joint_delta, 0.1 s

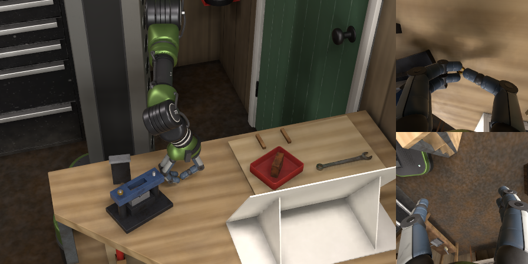R joints -2 55 20 1 -115 2, 661 -198 184, 0 0 -100, 100 0 0, 126, tips 0 -75 146, 12 74 147, -12 74 147. L joints 6 7 73 -31 -89 -72, 484 300 25, 5 -13 -99, -35 93 -14, 2, tips 0 10 129, 12 -8 131, -12 -9 131. Torso joints 828. Base. Camera 1667 448 1285, -74 -6 -67, -8 100 0

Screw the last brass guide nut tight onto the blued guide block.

R500501498500501500500 L493494594508413470498t500499500i500501499m500501499 B500500500
